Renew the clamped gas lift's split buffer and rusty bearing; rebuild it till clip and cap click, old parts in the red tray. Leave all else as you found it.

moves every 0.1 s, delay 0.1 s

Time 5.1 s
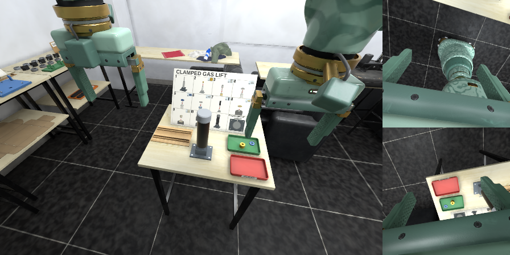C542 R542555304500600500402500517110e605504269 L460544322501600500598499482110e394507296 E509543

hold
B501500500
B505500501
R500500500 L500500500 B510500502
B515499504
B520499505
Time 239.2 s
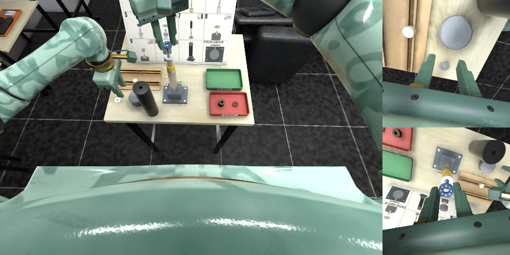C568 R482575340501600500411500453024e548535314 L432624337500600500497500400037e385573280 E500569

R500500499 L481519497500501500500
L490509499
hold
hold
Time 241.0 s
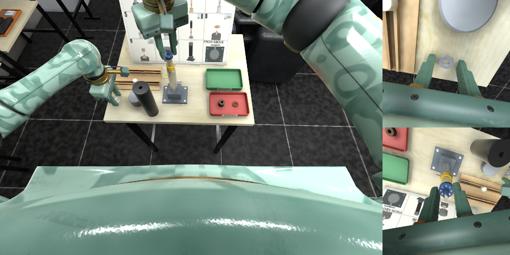C568 R482584340500600500412500453024e548542313 L425635336500600500496500400037e384575276 E500569

R501501499
hold
hold
L500500499500500500482
hold
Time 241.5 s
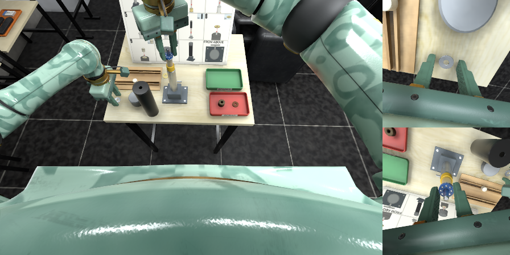C568 R482584340500600500412500453024e548542313 L425635336500600500496500400037e384575276 E500569

hold
hold
R500499499500500500513
L500497500
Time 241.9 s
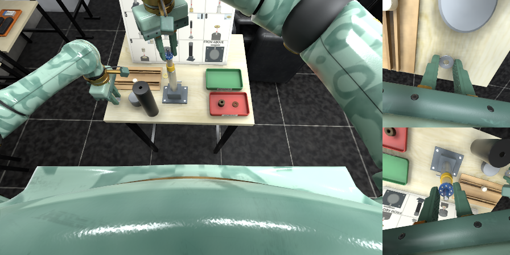C568 R482584340500600500412500453035e548542313 L425634336500600500496500400024e384575276 E500569

L501492500
R501498499 L506478501
R501495500 L513466501
R501483500 L524459502
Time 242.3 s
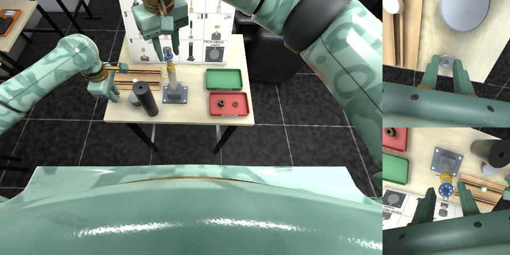C568 R483583340500600500412500453037e548542313 L427627336500600500496500400024e383572278 E500569

R501472499 L534458503
R509469498 L538457504
R520475496 L539457504
R535486492 L539457504
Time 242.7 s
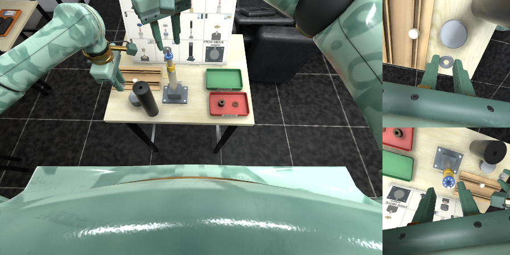C568 R486572339500600500412500453037e552533314 L442609337500600500496500400024e388565289 E500569

R547495489e549500500 L539457504e521477529
R554500488e555505497 L539457503500499499500e523475528
R555501488e555504493 L539457503e524471528
R555501487e554503489 L538458503e526468527
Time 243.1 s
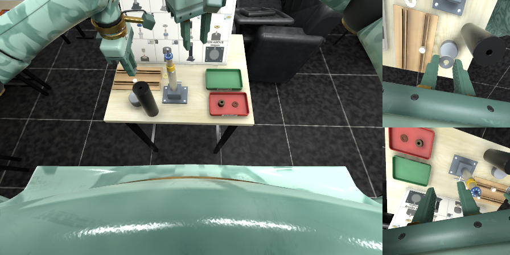C568 R507571335500600501412500453037e574534313 L458591339500600500497500400024e397554302 E500569

R555501487e553502485 L539460504e529468524
R555501488e551502481 L543466504e535472522
R552501488e547503479 L546474503
R542501490 L540485502
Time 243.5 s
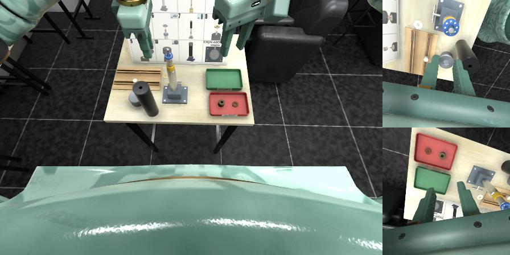C568 R529572330500600501412500453037e595536305 L475577340499600499497499400024e412542311 E500569

R530501493 L529494502
R515500496 L515498501
hold
hold
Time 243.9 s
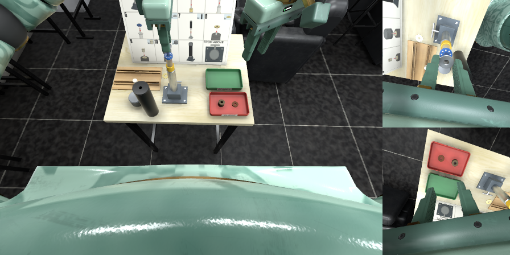C568 R537572328500600500412500453037e602536301 L483576340500600500497500400024e419540313 E500569

hold
L500506500
L500511500
L500516499
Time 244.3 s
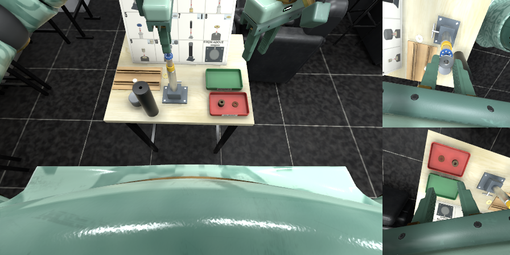C568 R537572328500600500412500453037e601536301 L483578341500600500497500400024e419542313 E500569

L499516499
L500515499
L500512499
hold
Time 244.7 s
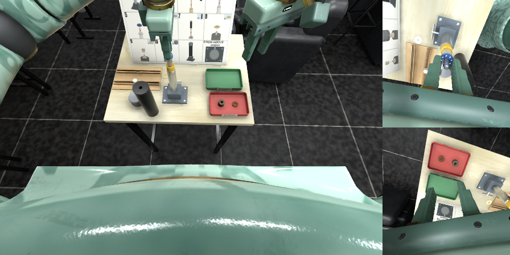C568 R537572328500600500412500453037e601536301 L483583340500600500497500400019e418546312 E500569

hold
hold
hold
hold
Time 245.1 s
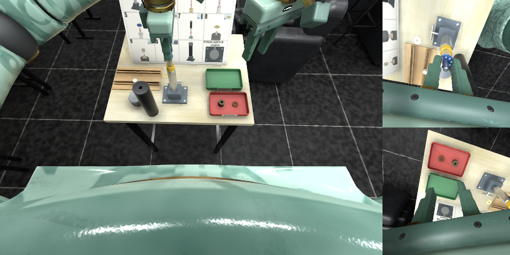C568 R537572328500600500412500453037e601536301 L483583340500600500497500400019e418546312 E500569

hold
R499500500500501501500
R497502501500502502500
R494504503500503503500e500501500
R492507504501504504500e500501500
R489508507502506506500e501502499
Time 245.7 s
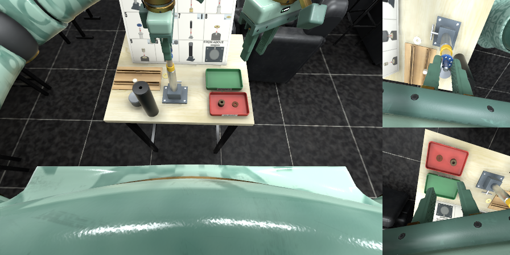C568 R535574329497600500410497456037e601536301 L483583341500600500497500400019e418546312 E500569

R487510509502507508500e501504499
R484511513503508510500e501505499
R482512517504509512500e501506499
R480512522506509513500e502507498
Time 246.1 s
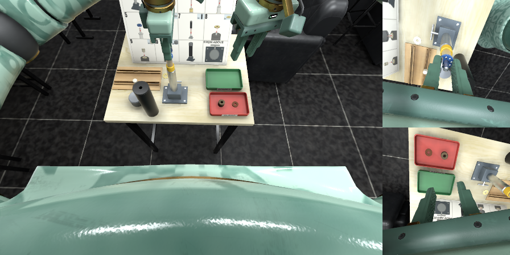C568 R529578334486599504407488466037e601538301 L483583341500600500497500400019e418546312 E500569

R478512526508508515500e502507498
R477511530511507516500e502508498
R478509534513507517500e503509497
R479506537515505518500e503509497
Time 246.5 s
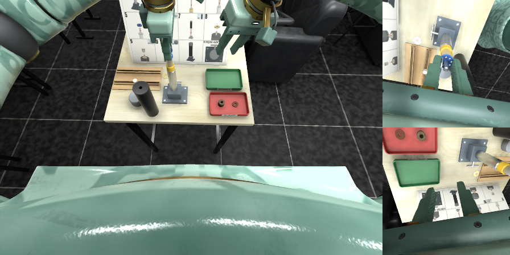C568 R520583345467593518408472473037e602541301 L483583341500600500497500400019e418546312 E500569

R480503538518503518500e504510496
R481500538521501517500e504510496
R482496535523499517500e503510496
R483493531523497517500e503510496
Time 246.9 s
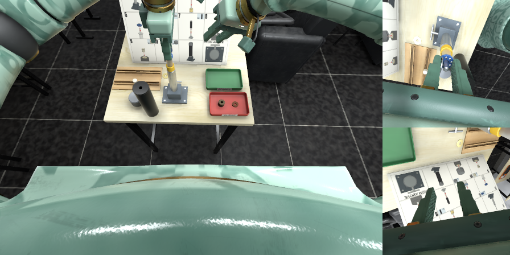C568 R512584361448575541415458467037e602545300 L483583340500600500497500400019e418546312 E500569

R485489526525494516500e503510496
R486487519526492515500e503510496
R487487511525490513500e503510496
R488486503525488512500e502510496
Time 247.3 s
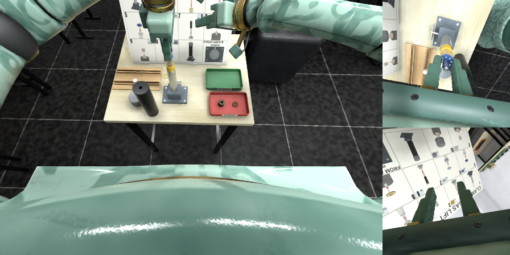C568 R506580371430545556428457445037e603548298 L483583340500600500497500400019e418546312 E500569

R489487495524486511500e502509496
R491489487523484509500e503507496
R493491482522483508500e502506497
R495495476519482506500e503504497
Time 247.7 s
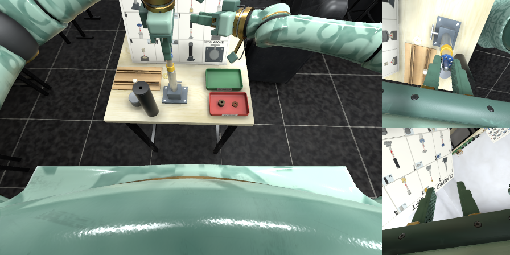C568 R502575368415516550448471420037e604550297 L483583341500600500497500400019e418546312 E500569

R497498472516482505500e503503497
R498502469514482503500e502502498
R500505468511482502500e501501498
R502507469509483501500
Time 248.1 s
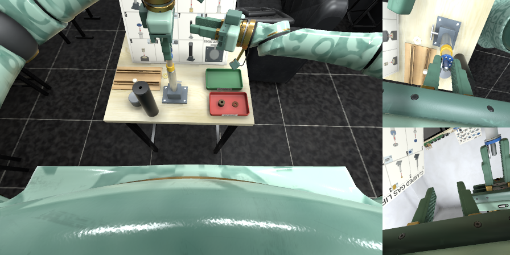C568 R500575357404502529471489405037e605551296 L483583340500600500497500400019e418546312 E500569

R503507472507484501500
R503508476505487500500
R503507480504489500500
R503505484502492500500
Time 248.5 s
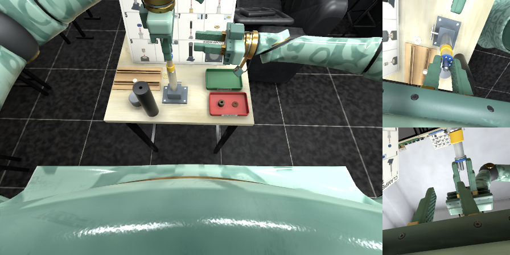C568 R502579346400500508492498400037e605552296 L483583341500600500497500400019e418546312 E500569

R503503489501494500500
hold
hold
hold
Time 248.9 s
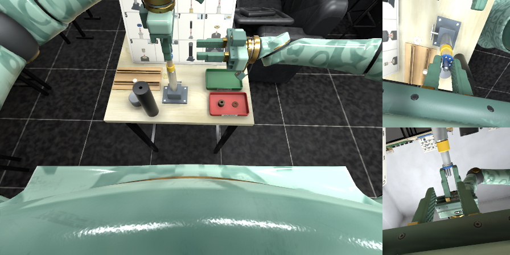C568 R502580342400500501499500400037e605551296 L483583341500600500497500400019e418546312 E500569

R488500500500500499477
R476500500
R469500499
R470501499500500500500 L500499500
